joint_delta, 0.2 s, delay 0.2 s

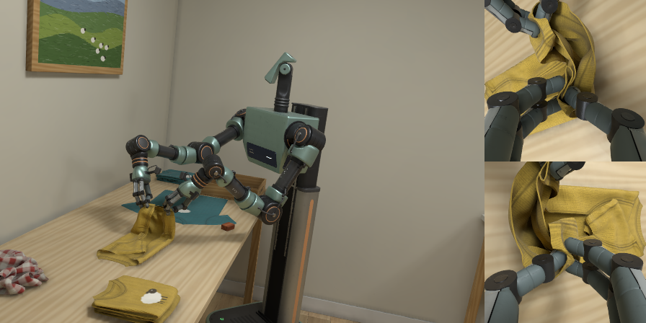R joints 58 -17 44 22 -95 -25, 654 49 118, 0 53 -85, 74 57 35, 0, tips 0 -6 142, 12 7 145, -12 5 144. L joints 21 -5 108 19 -99 19, 588 125 119, 47 -39 -79, -88 -26 -40, 0, tips 0 7 144, 12 -8 146, -12 -7 145. Torso joints 664. Base. Camera 1250 1582 646, -54 -82 -19, -84 52 12

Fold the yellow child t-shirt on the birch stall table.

R496500509499495501500t500518490i500484493m500486493 L499498504498498499500t500492497i500507497m500507497 B571588475
